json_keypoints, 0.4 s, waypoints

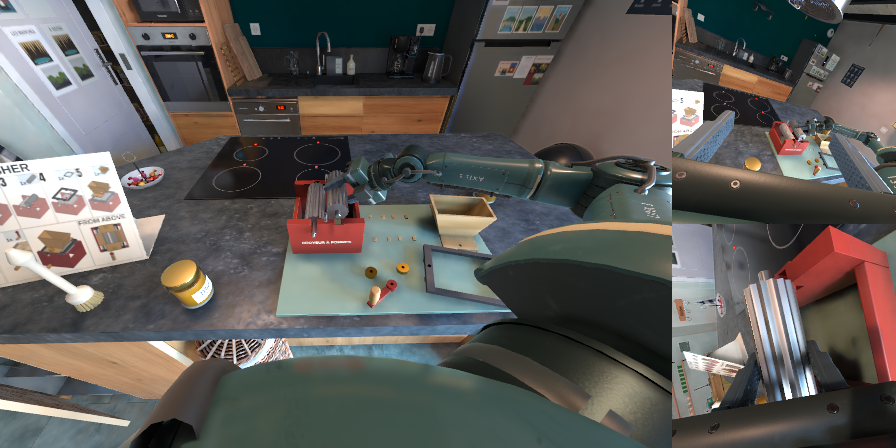R 526 -266 142, 64 49 -60, -29 -57 -77, 52. L 343 390 476, 58 -81 -7, -78 -58 22, 110. Base. Head -28 44. Camera 102 -39 496, 63 -34 -70, -47 -88 0
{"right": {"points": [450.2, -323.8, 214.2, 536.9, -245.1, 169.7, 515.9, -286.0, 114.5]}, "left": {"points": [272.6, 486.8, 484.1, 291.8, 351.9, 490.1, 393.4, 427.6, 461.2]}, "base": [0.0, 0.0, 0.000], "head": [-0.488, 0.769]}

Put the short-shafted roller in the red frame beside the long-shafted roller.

{"right": {"points": [449.7, -324.6, 188.8, 534.6, -248.7, 140.4, 516.9, -283.2, 93.5]}, "left": {"points": [272.1, 487.1, 484.1, 291.3, 352.1, 490.2, 393.0, 427.9, 461.2]}, "base": [-0.1, 0.1, 0.000]}
